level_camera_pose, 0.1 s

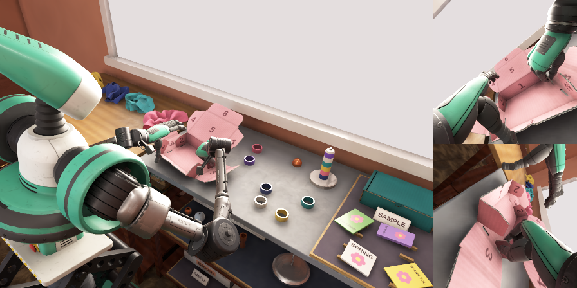R -17 762 989, 30 88 37, -76 -2 65, 0, tips 16 45 123, 16 57 126, 7 45 63, -11 43 56, -22 42 51. L -170 702 1024, 34 87 36, -59 50 -63, 96, tips 15 37 106, 21 -130 107, 4 -131 108, -12 -130 105, -31 -125 83. Base. Camera 1590, 0 56 83, 100 0 0
R496691497530588537424498565000t500500500i500500500m500500500r500500500l500500500 L458676506534587536441550437096t500500500i500500500m500500500r500500500l500500500 B500500500

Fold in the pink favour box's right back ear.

R497694497530589535424500565000t503524488i506471486r500499500 L458678507535587536440550438096i500501499
